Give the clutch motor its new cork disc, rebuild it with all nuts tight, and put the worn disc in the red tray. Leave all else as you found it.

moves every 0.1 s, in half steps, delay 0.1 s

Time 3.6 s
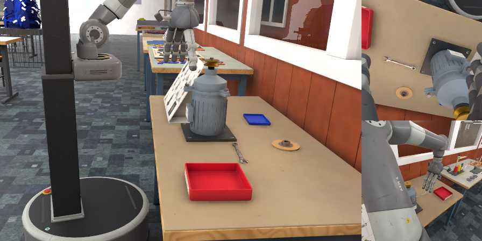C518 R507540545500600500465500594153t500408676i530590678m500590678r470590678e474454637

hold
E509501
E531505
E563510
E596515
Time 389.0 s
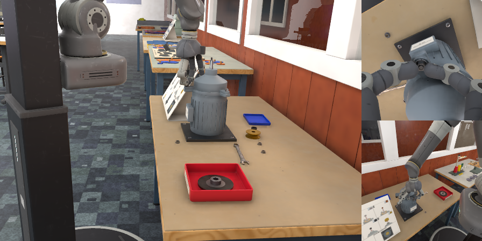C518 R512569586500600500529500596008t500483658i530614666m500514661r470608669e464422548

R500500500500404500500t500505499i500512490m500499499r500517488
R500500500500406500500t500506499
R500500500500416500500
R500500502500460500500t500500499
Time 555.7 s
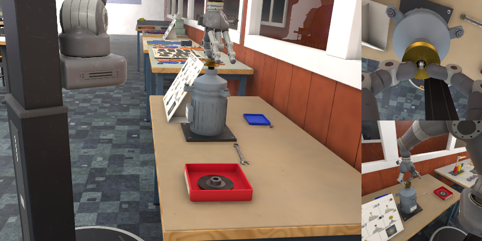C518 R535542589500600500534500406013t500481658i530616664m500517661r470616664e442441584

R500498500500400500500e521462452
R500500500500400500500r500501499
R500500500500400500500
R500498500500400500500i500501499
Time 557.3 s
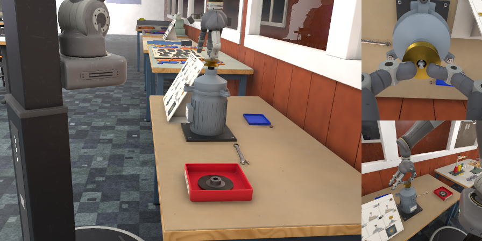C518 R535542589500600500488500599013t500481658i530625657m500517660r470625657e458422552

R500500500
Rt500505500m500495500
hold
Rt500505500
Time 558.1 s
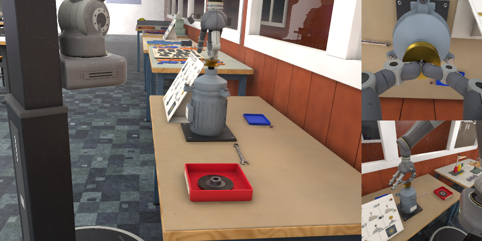C518 R535542589500600500489500599000t500487658i530625657m500510660r470625657e458422552

R500500500500540500500t500501498i500498502m500496497r500498501e491504513
R500502500500568500500t500503497i500493506m500493496r500494505
R500502500500590500500t500505497i500493506m500491495r500493506
R502500498500600500500i500492506r500492506
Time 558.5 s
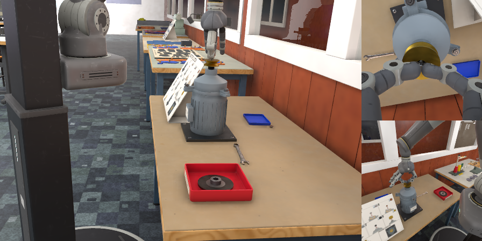C518 R535542589500600500527500596000t500486658i530621660m500510660r470621660e456423555

R502500498500604500500i500492506r500492506e481510530
R500500498500604500500i500492506r500492506
R498500498500604500500i500492505r500492505
R500500498500604500500i500492505r500492505e478516538
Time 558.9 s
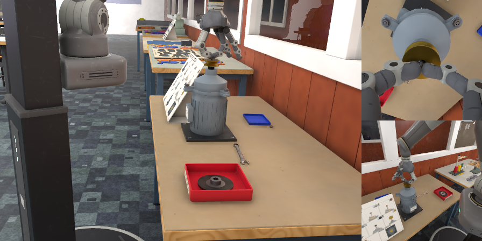C518 R535542589500600500588500547000t500487658i530612667m500510660r470612667e453425561

R500500498500606500500i500492505r500492505
R498502500500604500500i500492505r500492505
R498502500500604500500i500492505r500492505
R498502500500604500500i500493503r500493504e473534552
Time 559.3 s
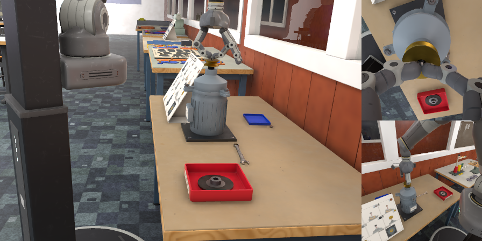C518 R535542588500600500595500468000t500487658i530603673m500510660r470603673e448429570

R498502502498604500500
R500502502498604500500
R500502500500604500500i500497501
R498502500500604498500
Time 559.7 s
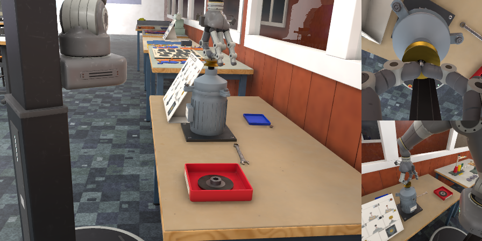C518 R535542588500600500551500414000t500487658i530597675m500510661r470598676e443438581

R498502500500604500500e479560554
R498502500500604500500
R500502500500604500500
R500502500500604500500
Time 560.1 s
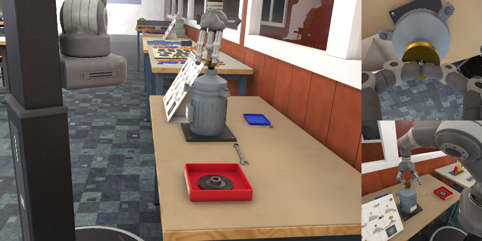C518 R535542588500600500472500404000t500487658i530595676m500510660r470597676e438450593

R500502500500604500500
R500502500500580500500t500503498m500496497
R500502500500536502500t500500499m500499500
R502502498500508502500t500498500m500502500
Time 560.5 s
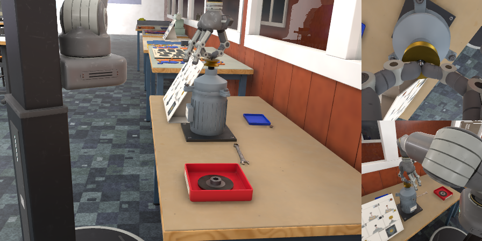C518 R534542589501600500415501448000t500487658i530594676m500510660r470597676e436464601

Rt500497500m500503500
Rt500495500m500505500
R500500500t500492500i500509496m500509500r500508496
Ri500519490r500516491
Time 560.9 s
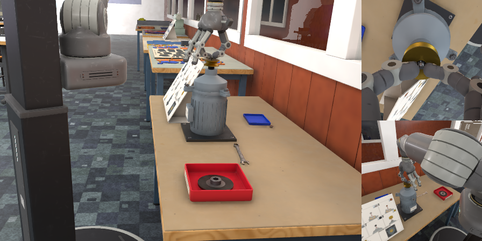C518 R535543589500600500413500451005t500484658i530594676m500512660r470597676e437465602

Ri500520489r500520487
Ri500518488r500516488
Ri500513490r500510492
Ri500509492r500508493
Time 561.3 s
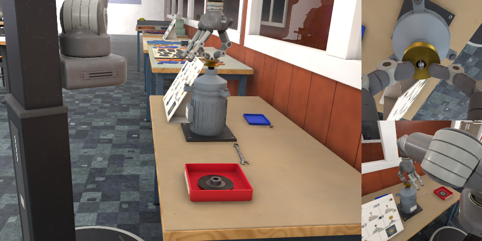C518 R535542589500600500413500451019t500478658i530617664m500520660r470615666e437465602

Ri500506495r500508493
R500496500r500508493
R500490500r500507494
R500484500r500505496
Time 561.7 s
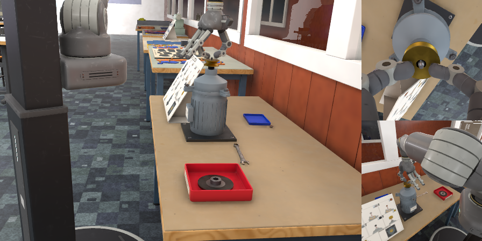C518 R535542589500600500413500451020t500477658i530625657m500520660r470619662e437464602

R500482500r500503497
R500486500r500501499
hold
hold
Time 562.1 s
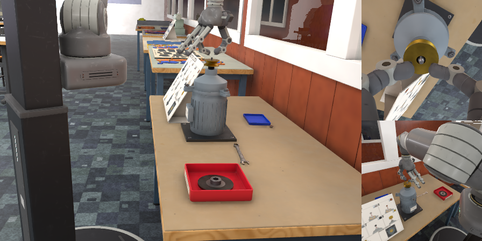C518 R535539589500600500413500451020t500477658i530625657m500520660r470624657e437463601

hold
R507494491t500498500m500503500
R514490479500496500500
R524502464500474500500
R530518455500450500500
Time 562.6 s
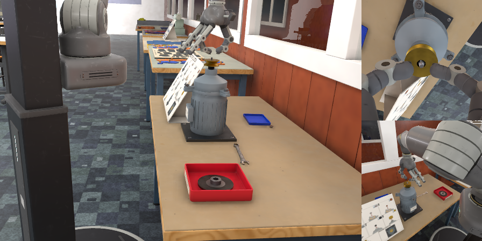C518 R537538585500600500415500447023t500476658i530625657m500522660r470625657e438461600

R533530453500434500500
R532532455500424500500
R528532458500418500500e543466468
R526532460500418498500
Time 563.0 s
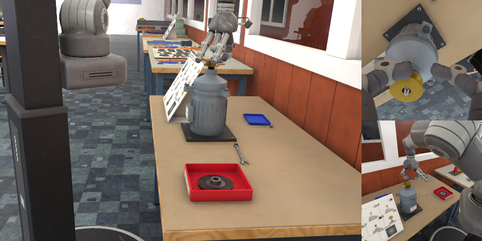C518 R544544575499600500454500411024t500475658i530625657m500523661r470625657e448453593

R526534460500420498500
R526532460500422500500
R526532460500420500500
R526532462500420498500
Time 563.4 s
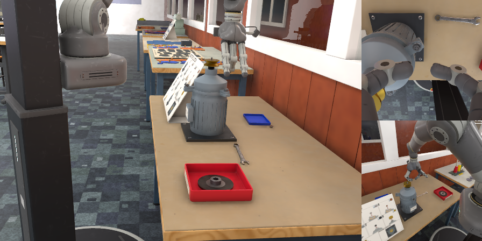C518 R549551568499600500507500400024t500475658i530625657m500523661r470625657e459446585

R524532464500420498500
R523534466500420500500e546488464
R523538468500420500500e545494466
R523542468500420498500e546496464
